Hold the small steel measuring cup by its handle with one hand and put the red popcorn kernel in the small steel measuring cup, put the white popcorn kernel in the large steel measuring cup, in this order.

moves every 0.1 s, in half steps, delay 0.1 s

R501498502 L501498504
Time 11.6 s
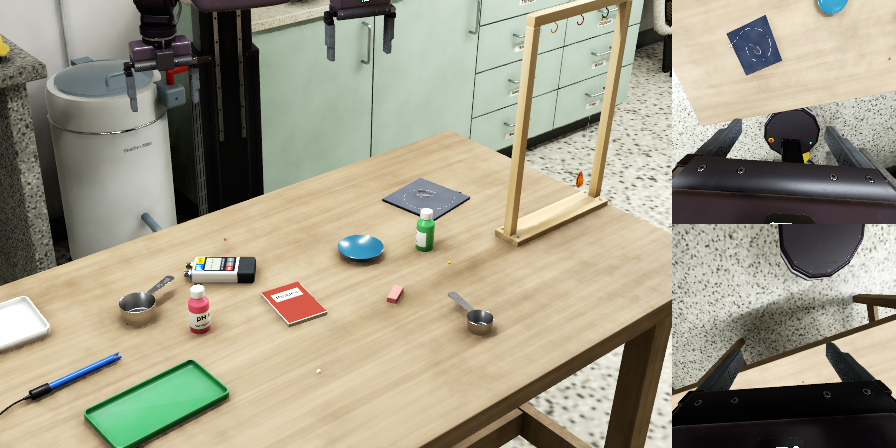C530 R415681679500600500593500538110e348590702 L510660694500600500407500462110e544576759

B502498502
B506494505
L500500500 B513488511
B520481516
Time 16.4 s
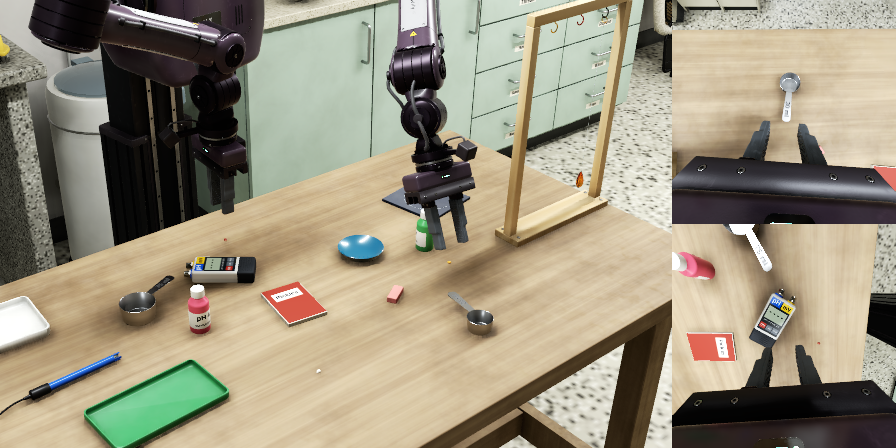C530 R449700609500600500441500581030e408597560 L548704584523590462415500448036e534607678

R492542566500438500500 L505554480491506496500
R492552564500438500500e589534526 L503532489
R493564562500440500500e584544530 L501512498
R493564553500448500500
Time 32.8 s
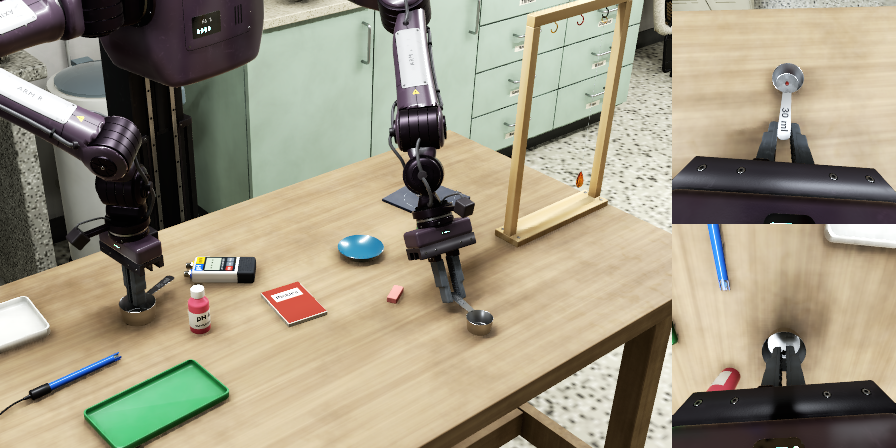C530 R417723569500600500428500570005e353617571 L550726578525587457413500451016e529627673

R501522504
R501520504500500500510
R499510502500500500504
hold
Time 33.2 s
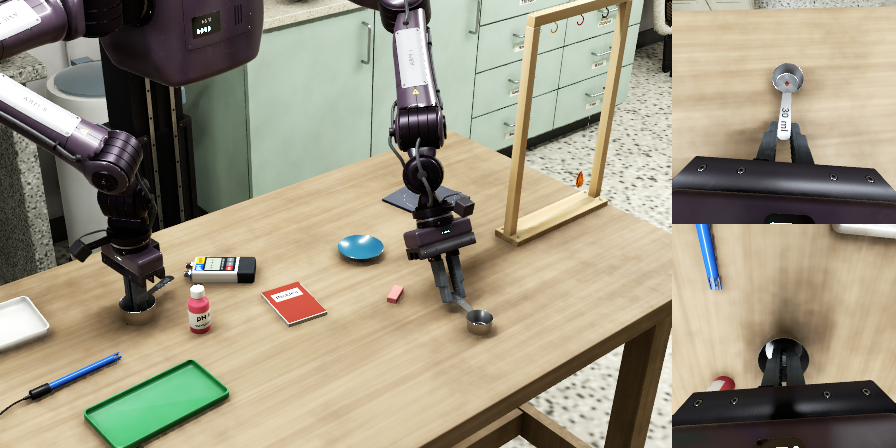C530 R417729570500600500428500570005e355617569 L549726578525587457413500451016e529627673

hold
hold
R501498502
hold
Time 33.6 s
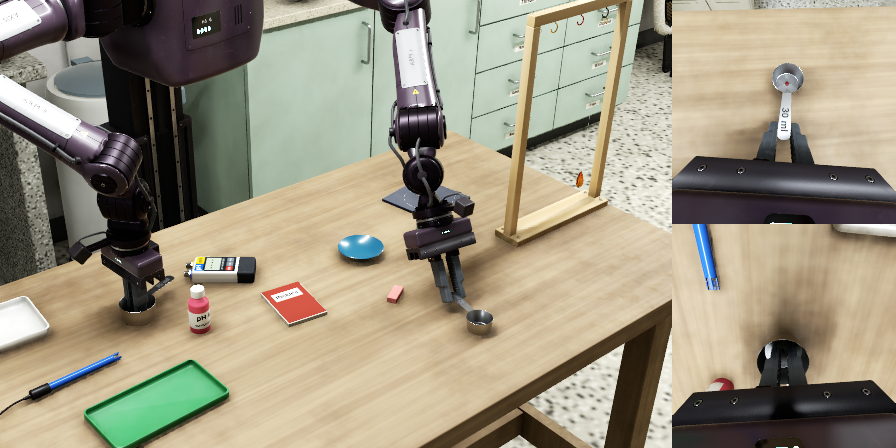C530 R417729570500600500428500570008e355617569 L550726578525587457413500451016e529627673

hold
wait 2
R501482502 L499498504500500500529
R501464502
R499442504
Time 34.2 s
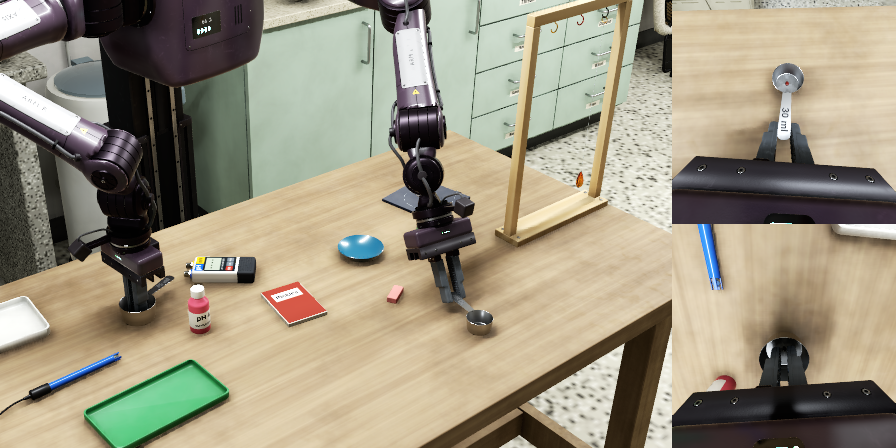C530 R417727569500600500428500570008e355617570 L549727578525587457413501451016e529627673

R499422502500500500540
R499414502500500500540
R501416502500502500540 L499496504
R501436502501500502540 L499484504505500503500
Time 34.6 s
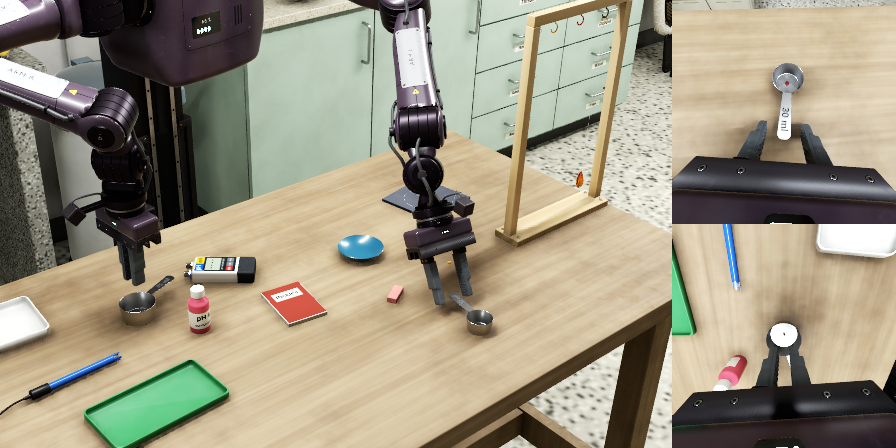C530 R417710570501600500428501570021e348616574 L549726578525587457413501451045e529627673

R501458502501500502532 L499468504510500506500
R501478502 L497448505517500510500e485464473
R499492502 L496432509524500514500
L496422509529500515500
